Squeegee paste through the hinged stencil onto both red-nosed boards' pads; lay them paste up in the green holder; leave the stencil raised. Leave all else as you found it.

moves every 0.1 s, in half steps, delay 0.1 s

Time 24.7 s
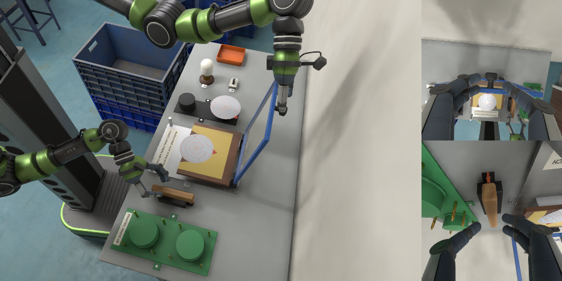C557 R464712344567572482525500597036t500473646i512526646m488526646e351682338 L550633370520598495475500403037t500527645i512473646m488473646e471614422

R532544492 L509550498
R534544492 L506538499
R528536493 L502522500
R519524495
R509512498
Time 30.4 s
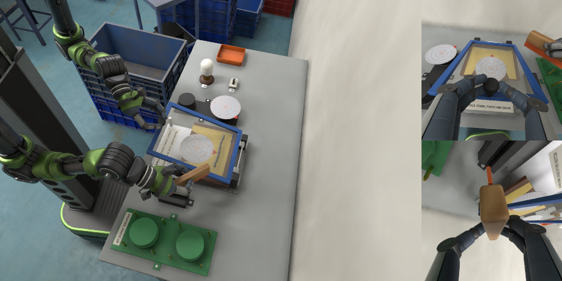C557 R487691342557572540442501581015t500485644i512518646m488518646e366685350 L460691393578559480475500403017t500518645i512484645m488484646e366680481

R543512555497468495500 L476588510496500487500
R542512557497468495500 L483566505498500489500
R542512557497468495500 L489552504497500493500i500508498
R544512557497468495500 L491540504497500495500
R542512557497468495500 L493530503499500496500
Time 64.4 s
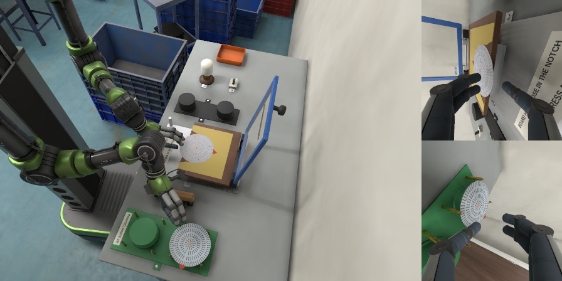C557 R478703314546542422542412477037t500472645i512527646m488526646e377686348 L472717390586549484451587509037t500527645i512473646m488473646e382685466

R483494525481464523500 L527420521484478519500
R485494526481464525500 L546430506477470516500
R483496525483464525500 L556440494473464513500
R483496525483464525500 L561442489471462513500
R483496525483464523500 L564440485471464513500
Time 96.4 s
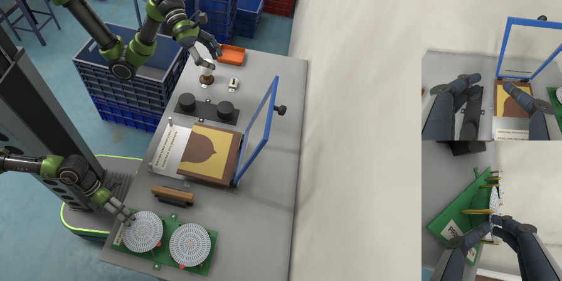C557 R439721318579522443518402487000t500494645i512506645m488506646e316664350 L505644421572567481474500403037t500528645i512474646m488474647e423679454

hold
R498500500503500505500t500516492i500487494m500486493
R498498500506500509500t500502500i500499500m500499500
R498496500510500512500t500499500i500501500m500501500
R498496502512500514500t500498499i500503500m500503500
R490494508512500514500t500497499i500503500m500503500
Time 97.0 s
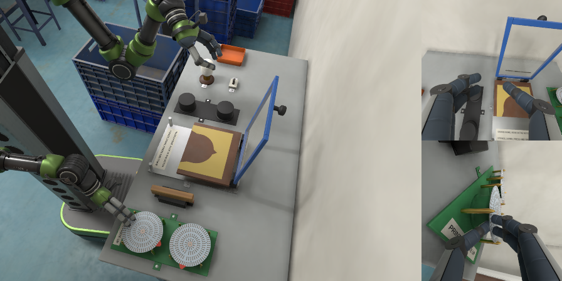C557 R439721318578527443522404485000t500492646i512508646m488508646e316665352 L505644421572567481474500403037t500528645i512474646m488474647e423679454

R479492516510500514500t500493499i500507500m500507500
R465482524511500516500t500482500i500516500m500515500
R456470530514500521500t500477500i500523500m500522500
R453450532520500526500t500477500i500523500m500523500
R455438532521500528500t500485500m500517500
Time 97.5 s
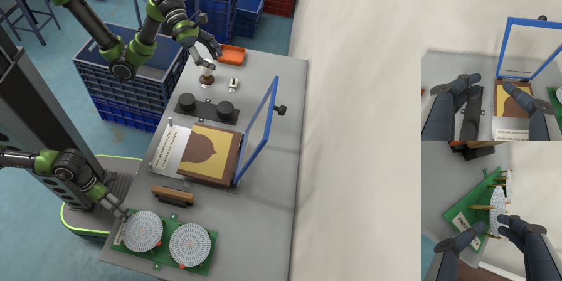C557 R434719321574541446533409477029t500476645i512522646m488521646e314663351 L505644421572567481474500403037t500528645i512474646m488474647e423679454

R465444526518500524500i500509500 L498500502
R476460520513500519500
R486480510
R493490505
R498496500502500500500
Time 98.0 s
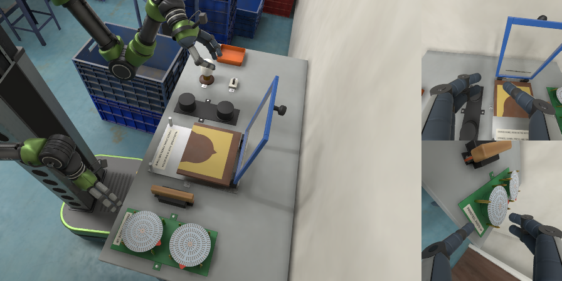C557 R427710327566558452547418467059t500461645i512538646m488538646e312661351 L505644421572567481474500403037t500528645i512474646m488474647e423679454

R498498500
hold
R498500502500500500500
hold
hold
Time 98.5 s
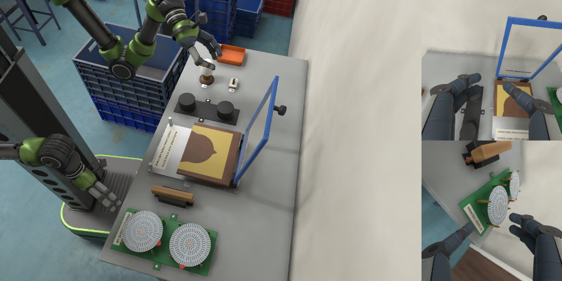C557 R427709327566558453548419466060t500461645i512538646m488538646e312661352 L505644421572567481474500403037t500528645i512474646m488474647e423679454

hold
hold
hold
hold
hold
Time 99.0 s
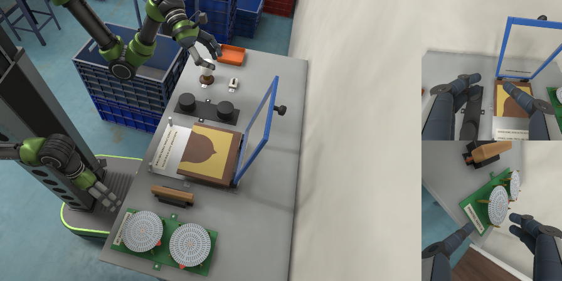C557 R427710327566559453548419466060t500461645i512538646m488538646e312661351 L505644421572567481474500403037t500528645i512474646m488474647e423679454

hold
hold
hold
hold
hold
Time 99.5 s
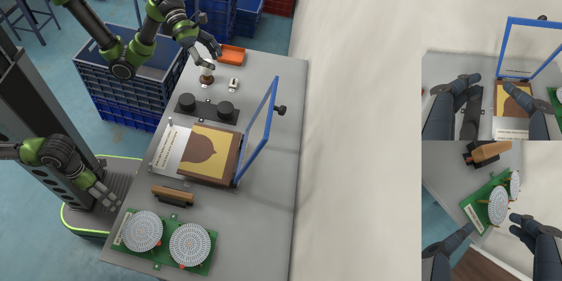C557 R427710327566559453548419466060t500461645i512538646m488538646e312661351 L505644421572567481474500403037t500528645i512474646m488474647e423679454

done
